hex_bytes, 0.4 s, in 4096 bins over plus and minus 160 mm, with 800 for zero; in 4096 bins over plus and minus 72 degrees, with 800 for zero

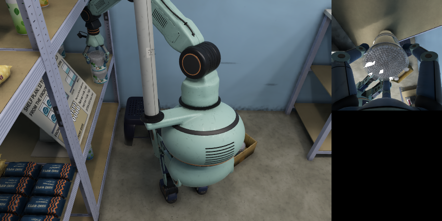R -352 773 1287, -2 100 2, 78 0 62, 85, tips 0 -53 147, 43 23 147, -44 24 147. Base. Camera 1393, 1 66 75, 100 -2 0

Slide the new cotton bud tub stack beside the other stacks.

8047FF7CC80D80F8004F28007C77FE8568438037B7836803800800800
